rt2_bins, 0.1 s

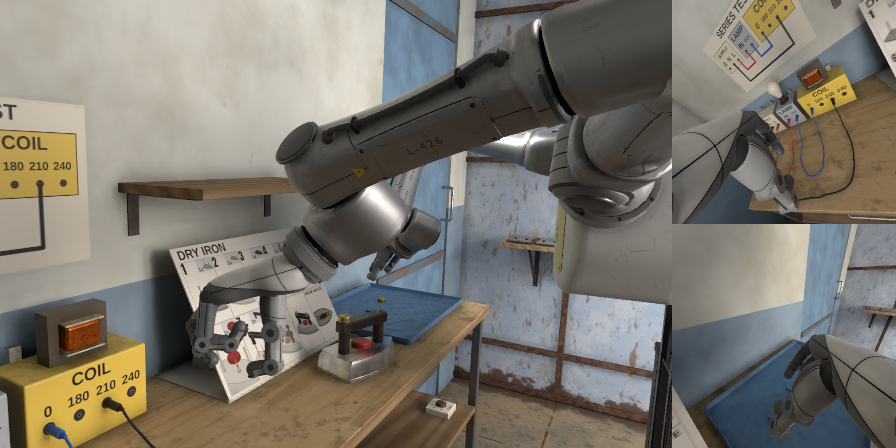R 571 -223 144, 58 2 -81, 21 -97 13, 22, tips 15 24 122, 17 77 124, 7 47 80, -11 44 71. L 455 552 210, 13 11 -99, -94 -29 -16, 19, tips 16 -26 122, 17 -75 123, 6 -47 80, -11 -43 71. Base. Camera 138 998 448, 40 -91 -13, -91 -40 3

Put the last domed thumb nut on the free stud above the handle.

0 131 110 124 128 134 123 202 128 128 128 128 128 128 128 128 128 128 128 128 128 128 128 128 128 128 208 128 128 128 128 128 128 128 128 128 128 128 128 128 128 128
